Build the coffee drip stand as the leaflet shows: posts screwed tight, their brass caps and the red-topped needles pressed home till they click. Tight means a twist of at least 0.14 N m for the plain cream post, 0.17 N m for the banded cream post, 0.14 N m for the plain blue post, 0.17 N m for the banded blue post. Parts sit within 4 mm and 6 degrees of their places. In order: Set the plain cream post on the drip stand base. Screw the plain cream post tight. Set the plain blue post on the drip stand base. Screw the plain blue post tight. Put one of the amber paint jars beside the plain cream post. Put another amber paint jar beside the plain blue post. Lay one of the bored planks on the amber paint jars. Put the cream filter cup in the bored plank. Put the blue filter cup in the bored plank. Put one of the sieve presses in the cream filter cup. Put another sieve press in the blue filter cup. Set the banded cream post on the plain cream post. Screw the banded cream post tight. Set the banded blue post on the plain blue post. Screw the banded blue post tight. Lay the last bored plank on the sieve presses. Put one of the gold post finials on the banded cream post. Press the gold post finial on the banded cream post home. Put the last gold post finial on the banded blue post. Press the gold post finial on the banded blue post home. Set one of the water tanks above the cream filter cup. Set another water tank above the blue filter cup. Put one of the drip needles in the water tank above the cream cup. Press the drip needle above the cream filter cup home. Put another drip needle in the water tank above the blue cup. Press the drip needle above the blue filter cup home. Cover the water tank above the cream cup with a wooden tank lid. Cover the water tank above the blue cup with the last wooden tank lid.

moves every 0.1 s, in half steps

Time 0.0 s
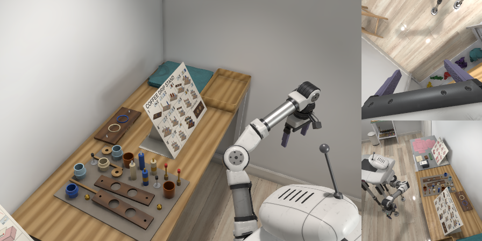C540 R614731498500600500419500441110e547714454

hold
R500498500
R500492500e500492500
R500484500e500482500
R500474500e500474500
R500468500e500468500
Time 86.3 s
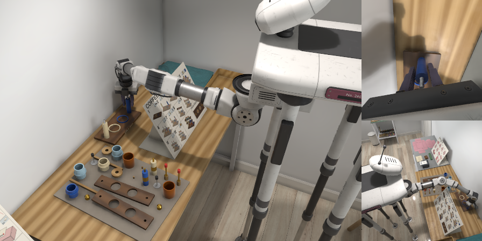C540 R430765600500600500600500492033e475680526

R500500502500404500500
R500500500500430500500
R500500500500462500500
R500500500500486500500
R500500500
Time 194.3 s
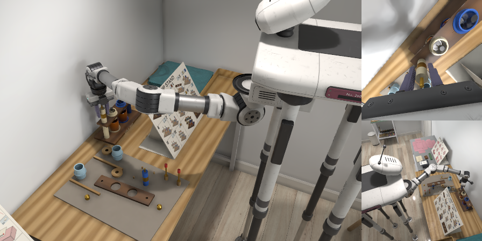C540 R408743550500600500583500556033e470673484

hold
hold
R500500500500502500467
hold
hold
hold
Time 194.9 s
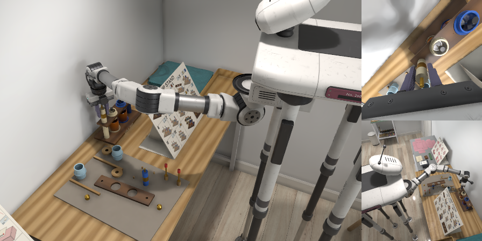C540 R408743550500600500582500558024e470672484

hold
hold
R500500500500504500500
R500502500500522500500
R500504500500548500500
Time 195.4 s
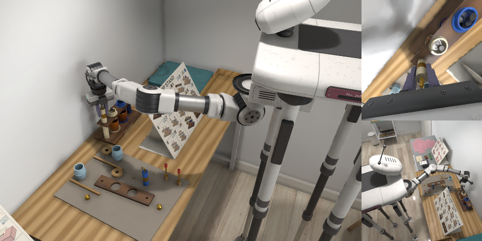C540 R408743550500600500585500553024e470673484

R500506500500578500500
R500506500500602500500
R500506500500616500500
R500506500500620500500
R500506500502620500500
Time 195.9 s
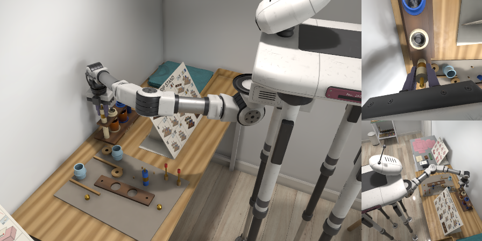C540 R408743550500600500592500462024e469675484

R500506500502620500500
R500506500500620500500
R500506500500620500500
R498506500502620500500
R498506500502620500500
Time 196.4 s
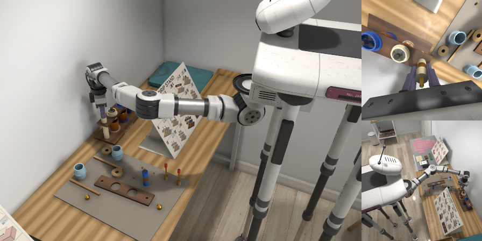C540 R408743550500600501515501401024e469678483

R498504500500622500500
R500504502500618502500
R500504502502600501500
R500504502500574500500
R500504500500544500500
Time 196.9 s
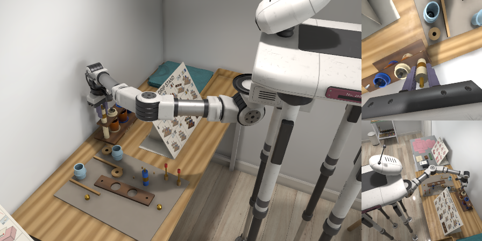C540 R408743550500600500442500418024e469679483

hold
hold
hold
R500504502500502500513
hold
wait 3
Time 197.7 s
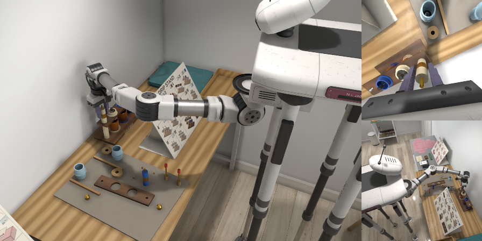C540 R408744550500600500436500423033e469679483

R500500500
R500486500
R500464498
R501436498
R503412495500498500500
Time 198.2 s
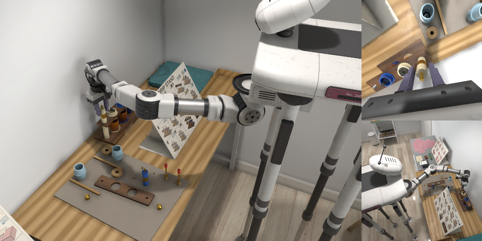C540 R408738550499600500435500424037e469676482

R516410480500490500500
R534430453500480498500
R553464426500470498500e526460408
R564492413500464500500
R571514406500460500500
